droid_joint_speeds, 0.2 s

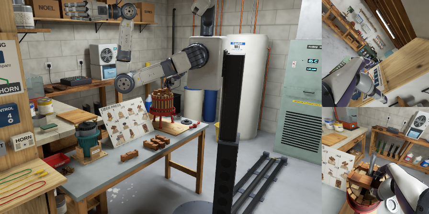R joints -26 51 32 103 70 -55 17, 438 -513 331, 15 38 -91, 93 -37 0, 23, tips 16 30 123, 24 67 125, 6 68 125, -10 42 56, -22 42 51. L joints 65 18 5 122 -20 -98 90, 547 418 882, 100 3 0, 3 -100 1, 96, tips 15 12 123, 21 -106 124, 4 -106 125, -13 -107 122, -28 -104 102. Torso joints 890. Base. Camera -186 1334 781, 33 -89 -30, -94 -35 0

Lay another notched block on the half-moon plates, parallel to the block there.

[0.02, -0.01, -0.01, -0.05, 0.04, 0.02, -0.05, 0.91, 0.000, 0.000, 0.000, 0.000, 0.000, 0.000, 0.000, 0.000, 0.000, 0.000, 0.000, 0.000, 0.000, 0.000, 0.000, 0.00, 0.00, 0.00, 0.00, 0.00, 0.00, 0.00, 0.00, 0.000, 0.000, 0.000, 0.000, 0.000, 0.000, 0.000, 0.000, 0.000, 0.000, 0.000, 0.000, 0.000, 0.000, 0.000, 0.000, 0.000, 0.000, 0.00]
